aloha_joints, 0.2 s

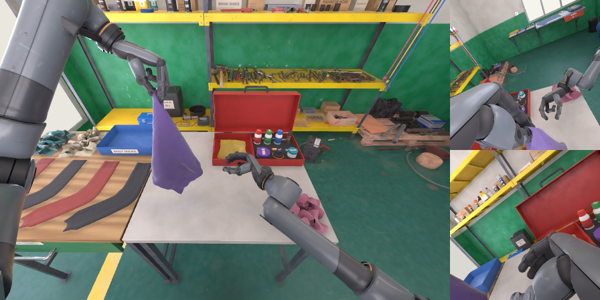R joints 8 37 -39 117 6 -22 108, 556 -11 1010, 22 93 -29, 97 -23 1, 31, tips 17 23 123, 26 70 124, 6 70 124, -13 40 67. L joints 65 54 -15 89 108 -103 -14, 560 178 1269, -19 -12 -97, -33 94 -5, 0, tips 16 -44 123, 24 -52 125, 6 -47 124, -14 -43 57. Torso joints 700. Base. Head 0 42. Camera 134 0 1461, 74 0 -67, 0 -100 0
[1.135, 0.941, -0.260, 1.553, 1.881, -1.795, -0.238, 0.00, 0.016, -0.044, 0.123, 0.024, -0.052, 0.125, 0.006, -0.047, 0.124, -0.014, -0.043, 0.057, 0.146, 0.654, -0.683, 2.044, 0.106, -0.390, 1.881, 0.32, 0.017, 0.023, 0.123, 0.026, 0.070, 0.124, 0.006, 0.070, 0.124, -0.013, 0.040, 0.067, 0.700, 0.000, 0.000, 0.000, 0.001, 0.734]

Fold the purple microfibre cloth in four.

[1.202, 0.954, -0.334, 1.485, 1.949, -1.819, -0.346, 0.00, 0.022, -0.077, 0.105, 0.022, -0.030, 0.115, 0.006, -0.030, 0.113, -0.013, -0.042, 0.057, 0.148, 0.657, -0.683, 2.049, 0.108, -0.394, 1.882, 0.32, 0.017, 0.023, 0.123, 0.026, 0.070, 0.124, 0.006, 0.071, 0.124, -0.013, 0.040, 0.067, 0.697, 0.000, 0.000, 0.000, -0.001, 0.734]
